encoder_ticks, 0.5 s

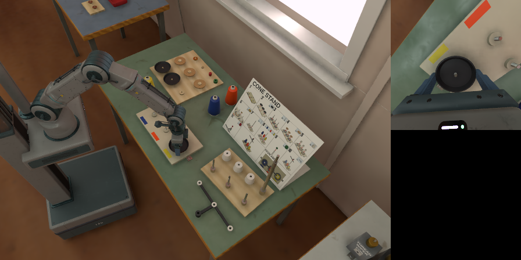R joints 28 44 -2 92 3 44 -6, 549 -274 42, 0 1 -100, 43 90 1, 93. Torso joints 435. Base. Camera 339 -1008 1236, 21 54 -82, 93 -37 0
2368,2550,2027,3096,2078,2549,1984,93,435,0,0,2048

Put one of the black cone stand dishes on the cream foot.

2369,2557,2027,3096,2078,2542,1983,103,435,0,0,2048
